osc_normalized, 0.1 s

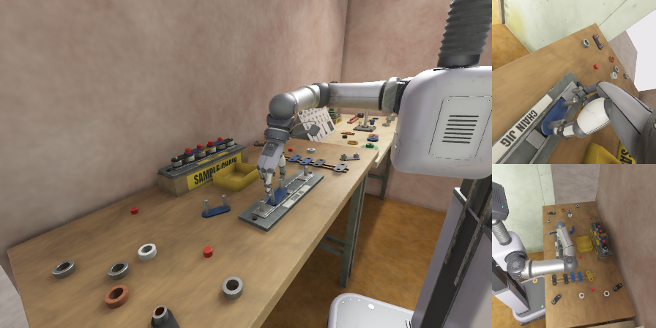R 390 105 64, -6 -22 -97, 25 94 -23, 39, tips 13 4 105, 13 73 105, 5 38 53, -9 37 47. Base. Camera 233 609 340, 40 -84 -38, -91 -41 -6

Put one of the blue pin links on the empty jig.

[-0.004, -0.010, -0.009, 0.048, -0.018, 0.000, 0.41, 0.000, 0.000, 0.000, 0.000, 0.000, 0.000, 0.000, 0.000, 0.000, 0.000, 0.000, 0.000, 0.000, 0.000, 0.000]
